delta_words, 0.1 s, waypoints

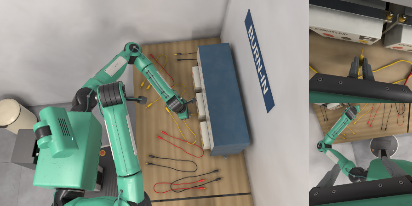R -194 961 404, -2 97 26, 6 26 -96, 110. L 92 1569 576, 42 91 2, 7 -1 -100, 11. Base. Camera 1611, -7 92 39, 100 8 0

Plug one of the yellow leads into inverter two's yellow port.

R right 0 L right 25 up 1 away 2 close 10 B500500500
